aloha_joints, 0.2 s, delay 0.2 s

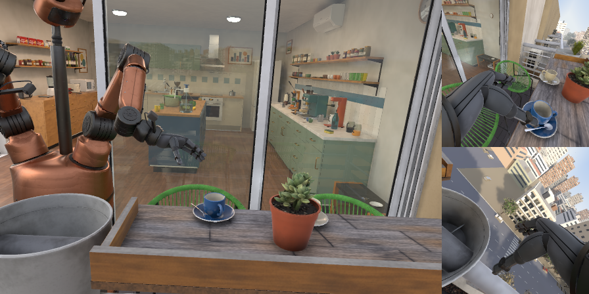R joints -41 44 -5 67 -41 55 51, 562 106 218, 0 0 -100, 100 0 0, 81, tips 13 -10 103, 18 89 104, 3 90 105, -11 90 102. L joints 40 15 15 113 79 -70 14, 380 576 153, 51 63 -58, 77 -63 -1, 81, tips 13 11 103, 18 -89 104, 3 -89 105, -11 -90 102. Torso joints 297. Camera 1214 643 408, -97 2 -25, 1 100 5
[0.704, 0.256, 0.268, 1.971, 1.383, -1.230, 0.248, 1.00, 0.013, 0.011, 0.103, 0.018, -0.089, 0.104, 0.003, -0.089, 0.105, -0.011, -0.090, 0.102, -0.712, 0.772, -0.089, 1.162, -0.708, 0.963, 0.885, 1.00, 0.013, -0.010, 0.103, 0.018, 0.089, 0.104, 0.003, 0.090, 0.105, -0.011, 0.090, 0.102, 0.297]

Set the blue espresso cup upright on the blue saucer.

[0.696, 0.221, 0.275, 1.999, 1.403, -1.238, 0.241, 1.00, 0.013, 0.011, 0.104, 0.018, -0.089, 0.104, 0.003, -0.089, 0.105, -0.011, -0.090, 0.102, -0.713, 0.771, -0.090, 1.164, -0.708, 0.962, 0.886, 1.00, 0.013, -0.010, 0.103, 0.018, 0.089, 0.104, 0.003, 0.090, 0.105, -0.011, 0.090, 0.102, 0.297]
